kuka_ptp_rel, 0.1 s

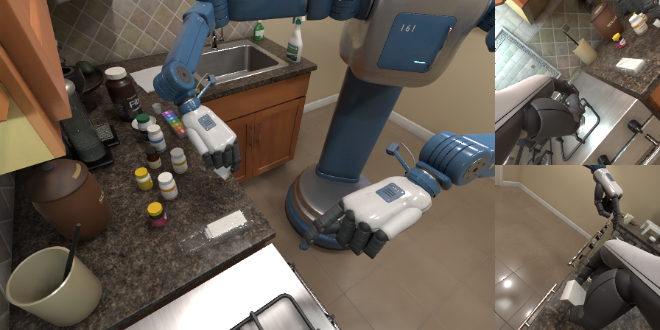R joints 71 79 -81 88 125 -61 -59, 654 -535 96, -7 12 -99, 55 83 6, 23, tips 21 36 176, 21 96 178, 9 64 89, -15 61 79, -31 60 72. L joints 65 10 -66 76 51 -48 -1, 870 -201 126, 29 -14 -95, -48 83 -27, 0, tips 47 -111 134, 41 -156 172, 8 -57 91, -14 -53 83, -31 -53 77. Torso joints 463. Camera 1181 -356 642, -69 -15 -70, -23 97 2

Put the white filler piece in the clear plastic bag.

R: PTP_REL {A1 0.15, A2 -2.34, A3 0.06, A4 -1.18, A5 -0.60, A6 0.21, A7 4.11}
R: GRIP(8.4)
L: PTP_REL {A1 -0.29, A2 -0.08, A3 -0.34, A4 -0.94, A5 2.83, A6 1.53, A7 -4.31}
